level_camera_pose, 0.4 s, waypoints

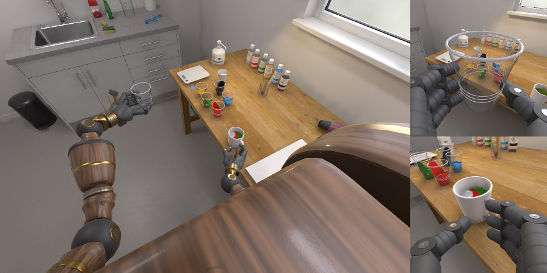R 152 746 493, 23 34 91, 97 0 -24, 20, tips 0 -19 145, 23 18 146, 0 18 146, -23 18 146. L -256 502 569, 52 21 83, 85 0 -53, 52, tips 0 38 145, 23 -34 146, 0 -31 147, -23 -27 147. Camera 851, 0 79 61, 100 0 0
R538686373523534591597500476020t500500500i500500500m500500500r500500500 L436625392552521583585500447052t500500500i500500500m500500500r500500500

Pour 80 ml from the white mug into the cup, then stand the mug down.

R542689375542541581589500453020 L436625392552521583584500447037t500495499i500503500m500504500r500502499
